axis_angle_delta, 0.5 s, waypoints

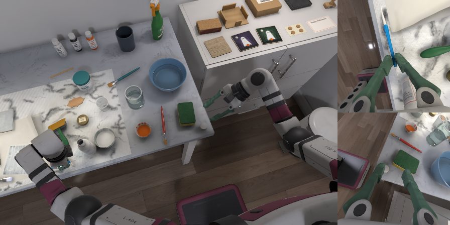R 462 -19 94, -5 71 -70, 99 11 4, 44. L 442 565 39, -2 21 -98, 99 10 0, 7. Camera 169 231 868, 39 -11 -91, -28 -96 -1

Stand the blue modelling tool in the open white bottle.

right position: -0.1 -0.1 0.0; rotation: -0.27 -0.52 -0.81 0.3; gripper: 4.3
left position: -0.5 0.0 0.9; rotation: -0.84 -0.44 0.33 2.4
